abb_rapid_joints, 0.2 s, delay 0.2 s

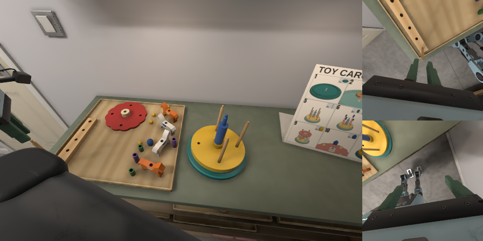R joints 143 56 -69 124 -48 115 -99, 300 -246 364, 0 0 -100, 0 -100 0, 110. L joints 120 115 -79 128 99 -105 -15, 237 521 183, 0 0 -100, -49 -87 0, 22. Torso joints 431. Base. Head 23 46. Camera 175 31 492, 64 27 -72, 39 -92 0
T_ROB_R: MoveAbsJ [142.5,55.5,-68.6,124.0,-48.0,114.7,-98.6], vmax, fine, tool0;
T_ROB_R: g_MoveTo 110.0;
T_ROB_L: MoveAbsJ [120.3,115.0,-78.9,128.4,98.7,-104.6,-14.8], vmax, fine, tool0;
T_ROB_L: g_MoveTo 21.9;
Set_torso [430.7];
Set_base [0.0,0.0,0.0];
Set_head [22.9,45.9];

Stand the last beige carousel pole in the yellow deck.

T_ROB_R: MoveAbsJ [143.0,55.4,-68.4,123.7,-47.6,115.0,-98.5], vmax, fine, tool0;
T_ROB_L: MoveAbsJ [117.1,115.6,-77.3,128.8,98.8,-102.4,-15.1], vmax, fine, tool0;
Set_torso [428.4];
